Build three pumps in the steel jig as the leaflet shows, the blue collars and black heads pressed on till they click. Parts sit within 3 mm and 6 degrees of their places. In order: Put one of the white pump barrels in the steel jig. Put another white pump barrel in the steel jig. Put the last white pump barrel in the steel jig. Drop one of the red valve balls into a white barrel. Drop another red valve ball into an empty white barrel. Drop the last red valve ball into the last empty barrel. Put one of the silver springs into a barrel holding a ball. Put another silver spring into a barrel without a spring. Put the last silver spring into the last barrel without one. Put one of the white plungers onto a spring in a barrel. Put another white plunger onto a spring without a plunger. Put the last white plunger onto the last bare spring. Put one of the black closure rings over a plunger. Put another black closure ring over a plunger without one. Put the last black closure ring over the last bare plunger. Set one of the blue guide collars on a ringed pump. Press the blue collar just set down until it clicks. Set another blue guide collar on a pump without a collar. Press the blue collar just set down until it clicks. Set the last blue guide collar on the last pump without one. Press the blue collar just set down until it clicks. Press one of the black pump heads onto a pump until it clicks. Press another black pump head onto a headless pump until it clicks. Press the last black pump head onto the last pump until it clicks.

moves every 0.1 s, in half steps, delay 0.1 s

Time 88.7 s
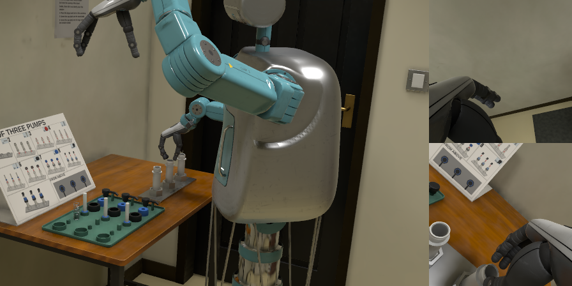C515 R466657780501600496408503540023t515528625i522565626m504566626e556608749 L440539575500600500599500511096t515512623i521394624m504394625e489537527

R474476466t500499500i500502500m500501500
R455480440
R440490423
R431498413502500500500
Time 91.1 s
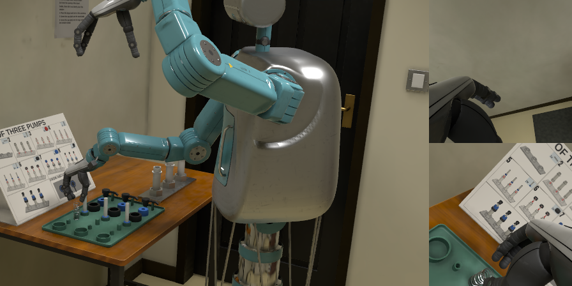C515 R398670693500600500408500540025t515527625i522567626m504567626e489626711 L440539575500600500599500511096t515512623i521394624m504394625e489537527

hold
hold
R500510500
R500520500
R500524500
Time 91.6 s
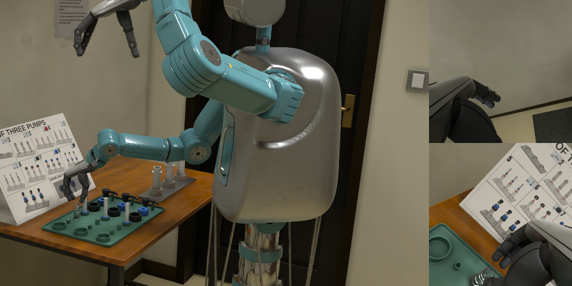C515 R398671693500600500408500540025t515527625i522567626m504567626e489626711 L440539575500600500599500511096t515512623i521394624m504394625e489537527

R502522500
R500514500
R500506500
hold
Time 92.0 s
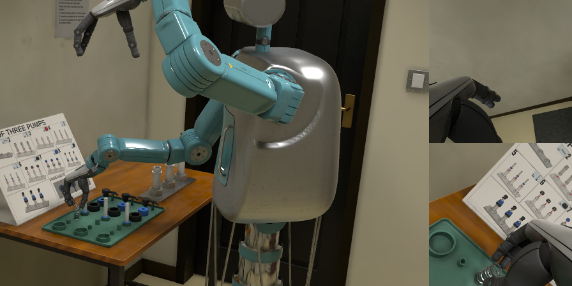C515 R399675693500600500408500540025t515527625i522567626m504567626e489627710 L440539575500600500599500511096t515512623i521394624m504394625e489537527

Rt500504500i499496500m500496500
Rt500506500i499494500m500494500
Rt500506500i500494500m500494500
Rt500506500i500494500m500494500
Rt500505500i500494500m500494500
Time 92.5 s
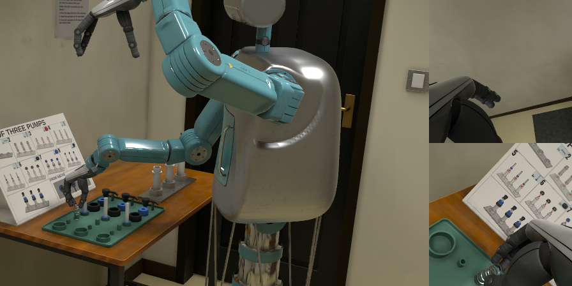C515 R398675693500600500408500540015t515532625i521562626m504562626e489627710 L440539575500600500599500511096t515512623i521394624m504394625e489537527

Rt500502499i500498499m500498499
Rt501507497i500496498
Rt501511496i500495498m500498498
R500498500t501512496i499493498m500497498
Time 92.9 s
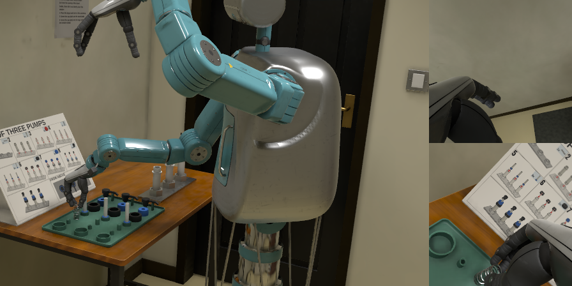C515 R398675693500600500408500540013t515532625i521560626m504559626e489627710 L441539575500600500599500511096t515512623i521394624m504394625e489537527

R500480500m500496498
R500458500
R504430503
R508412510
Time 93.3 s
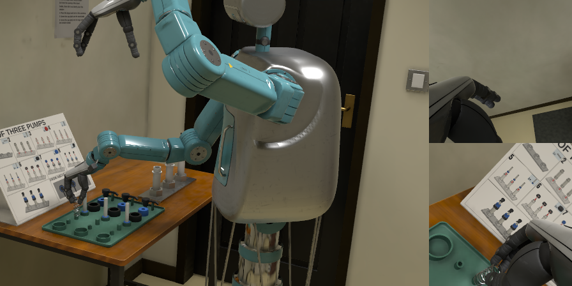C515 R398671693500600500408500540011t515534624i521560626m504560625e489627710 L440539575500600500599500511096t515512623i521394624m504394625e489537527

R526412532
R548428554
R565454572e548506566
R574476582
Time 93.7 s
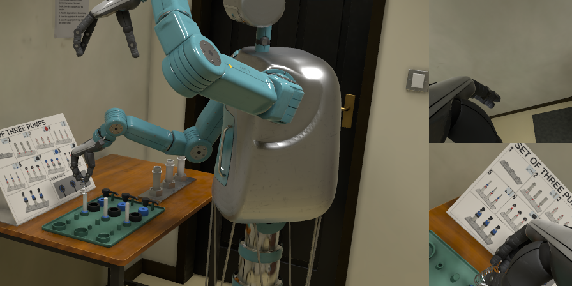C515 R404653699500600500408500540011t515534624i521560626m504560625e491626717 L440539574500600500599500511096t515512623i521394624m504394625e489537527

R577486586
R577488586
R577488584
R577488584
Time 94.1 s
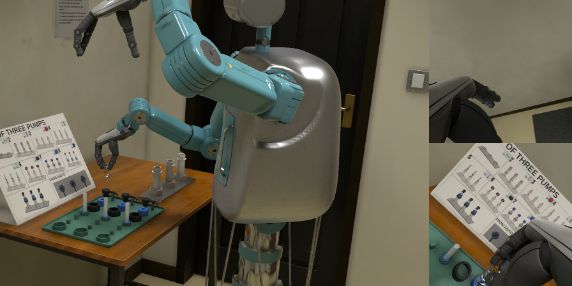C515 R420649717500600500408500540011t515534624i521560626m504560625e507627732 L440539575500600500599500511096t515512623i521394624m504394625e489537527

R577488586t500509497i500492497
R575488586
R575490586
R575490584
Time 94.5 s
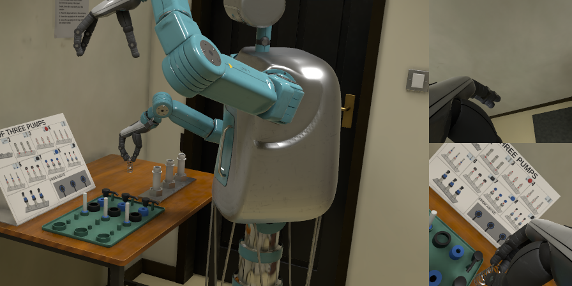C515 R437646735500600500408500539011t515533624i521559625m504560625e526622743 L440539575500600500599500511096t515512623i521394624m504394625e489537527

R574492582
R567496574
R550502557
R532508537
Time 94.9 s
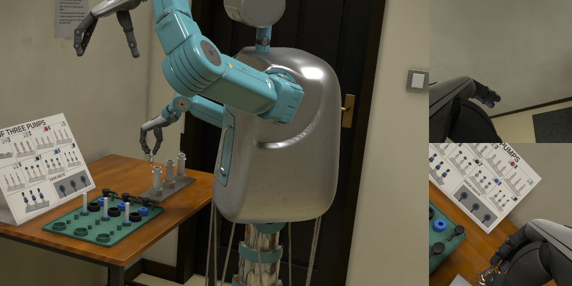C515 R452644752500600500408500539011t515533624i521559625m504560625e545616747 L441539575500600500599500511096t515512623i521394624m504394625e489537527

R515506517
R505502505
hold
R500502500
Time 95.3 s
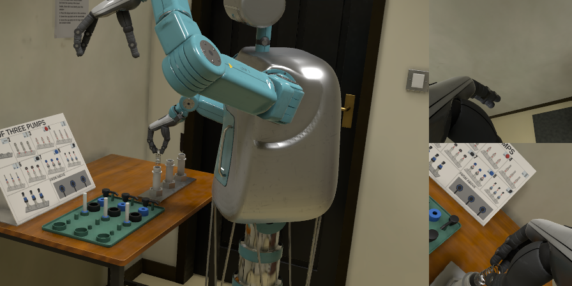C515 R457645757500600500408500540011t515533624i521559625m504560625e550614746 L440539575500600500599500511096t515512623i521394624m504394625e489537527

hold
hold
R498510498502500502500
R499522496
R498534498
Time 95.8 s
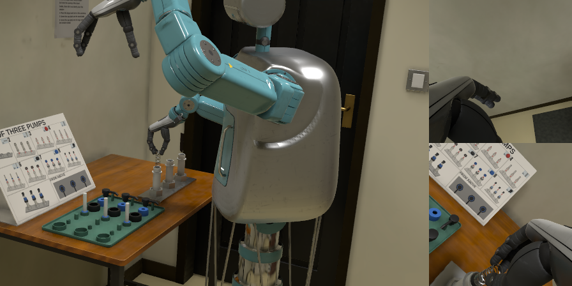C515 R456647757499600500408499540011t515533624i521559625m504560625e550615746 L440539575500600500599500511096t515512623i521394624m504394625e489537527

R500542500
R500544500
R500538500
R500522500
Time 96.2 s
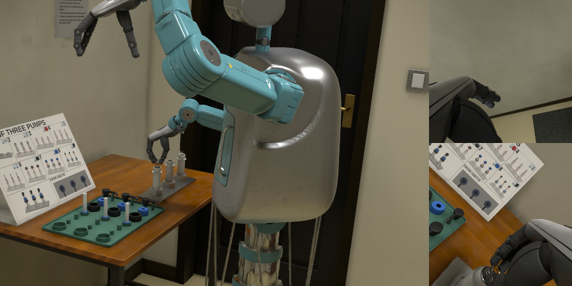C515 R456656757499600500408499540011t515533624i521559625m504560625e551617742 L440539575500600500599500511096t515512623i521394624m504394625e488537527

hold
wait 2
Rt501505499i500497499m500498499
Rt501500500i500499500m500499500
Rt500499500i500501500m500501500
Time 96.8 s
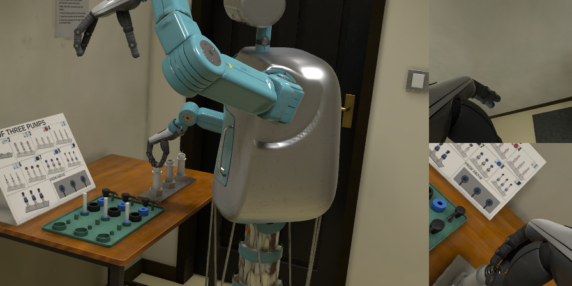C515 R456657757499600501408499540011t515533624i521559625m504560625e551617741 L440539575500600500599500511096t515512623i521394624m504394625e488537527

Rt500499500i500502500m500502500
Rt500498500i500502500m500503500
Rt500497500i500503500m500503500
Ri500503500m500504500
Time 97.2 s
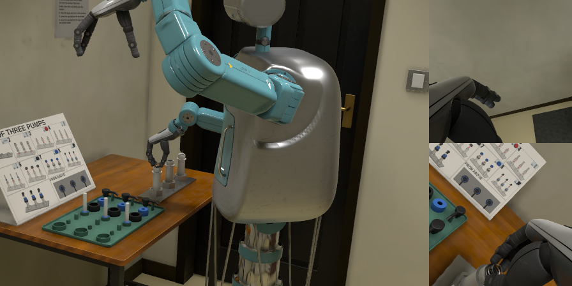C515 R456657757499600501408499540016t515531624i522561625m504562625e551617741 L440539575500600500599500511096t515512623i521394624m504394625e489537527

Ri500503500
hold
hold
R498498491
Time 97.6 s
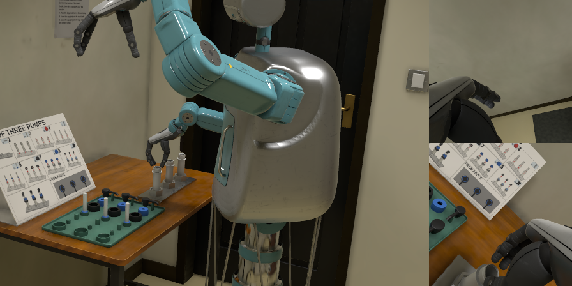C515 R456657757499600501408499540021t515528624i522565625m504565625e551617741 L440539575500600500599500511096t515512623i521394624m504394625e489537527

R494492478
R488490457t500503500i499498500m500499500
R483496431t501507499i499496499m500498499
R480502413t500502500i500499500m500499500
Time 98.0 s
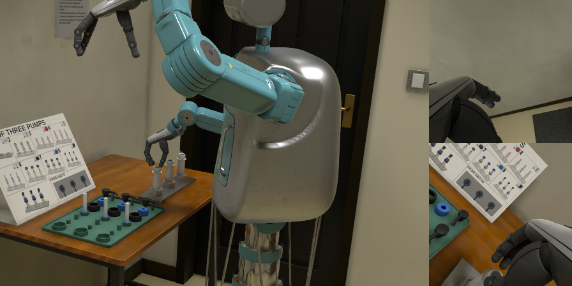C515 R456656753499600501408499540022t515528624i522565625m504566625e550619740 L441539575500600500599500511096t515512623i521394624m504394625e488537527

R478506404t500499500m500499500
R475510399e465532459
R475512397
R477512398
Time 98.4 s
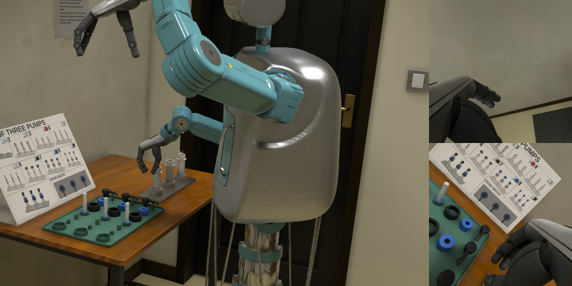C515 R450657732499600501408499540018t515531624i521563625m504564625e544626732 L441539575500600500599500511096t515512623i521394624m504394625e489537527

R477512398498500500500
R475512397
R473512397e454520454
R476514402e452512476
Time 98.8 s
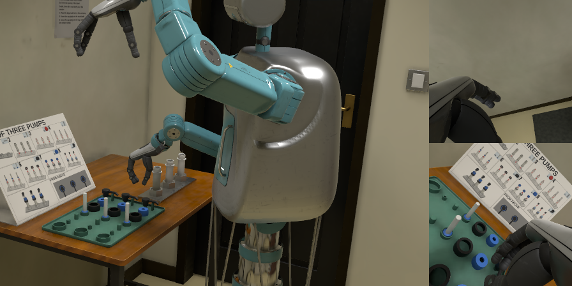C515 R445660710499600500408499540018t515530624i521563625m504564625e536632719 L440539575500600500599500511096t515512623i521394624m504394625e489537527

R479516410e449508488
R484516427e457504492
R489516451e467500500
R493514474e478498506
